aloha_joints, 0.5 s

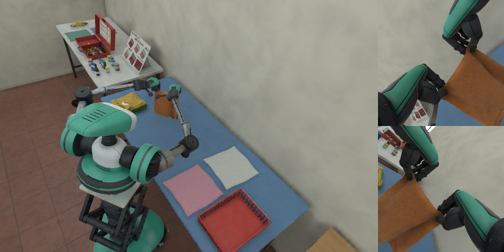R joints 78 26 -53 84 35 -58 20, 701 -64 336, 50 1 -87, 78 43 45, 2, tips 13 35 124, 21 52 126, 3 51 127, -13 49 123, -27 49 110. L joints 107 34 -95 85 50 -43 42, 702 70 334, 49 1 -87, -79 42 -45, 1, tips 17 -36 124, 22 -52 126, 5 -51 127, -12 -47 122, -27 -49 109. Torso joints 261. Base. Camera -584 -601 1395, 68 21 -70, 37 -93 7
[1.859, 0.596, -1.650, 1.476, 0.870, -0.754, 0.739, 0.01, 0.017, -0.036, 0.124, 0.022, -0.052, 0.126, 0.005, -0.051, 0.127, -0.012, -0.047, 0.122, -0.027, -0.049, 0.109, 1.360, 0.454, -0.934, 1.471, 0.616, -1.019, 0.354, 0.02, 0.013, 0.035, 0.124, 0.021, 0.052, 0.126, 0.003, 0.051, 0.127, -0.013, 0.049, 0.123, -0.027, 0.049, 0.110, 0.261, 0.000, 0.000, 0.000]

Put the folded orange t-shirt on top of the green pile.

[1.859, 0.601, -1.650, 1.477, 0.872, -0.750, 0.736, 0.00, 0.021, -0.074, 0.103, 0.018, -0.026, 0.113, 0.005, -0.036, 0.118, -0.012, -0.047, 0.122, -0.027, -0.050, 0.109, 1.362, 0.450, -0.935, 1.468, 0.613, -1.022, 0.356, 0.00, 0.020, 0.076, 0.102, 0.019, 0.028, 0.114, 0.005, 0.036, 0.119, -0.013, 0.047, 0.122, -0.027, 0.049, 0.110, 0.261, 0.015, 0.083, -0.058]
